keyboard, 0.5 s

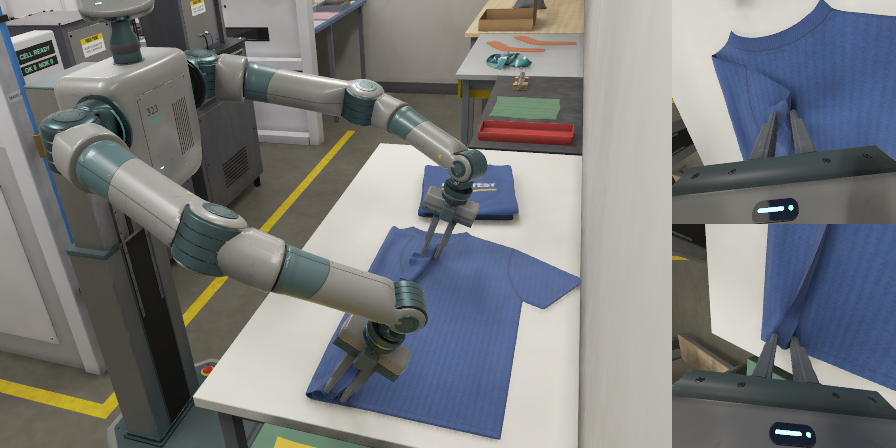R -57 842 862, -49 85 17, 81 52 -28, 24. L 186 837 1333, -31 94 11, 89 33 -31, 24. Base. Camera 1687, -4 49 87, 100 7 0

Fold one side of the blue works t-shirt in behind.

R> d18 f1 s6 k6 l16 L> d26 f1 s9 k3 l10
